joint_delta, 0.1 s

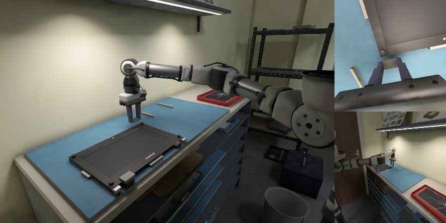R joints 39 96 -85 68 -87 96 -145, 870 -54 54, 0 0 -100, 11 99 0, 35. Torso joints 576. Base. Camera 345 513 376, 49 -79 -36, -85 -52 -2

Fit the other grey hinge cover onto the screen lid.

R576505517662521506588465 B500500500
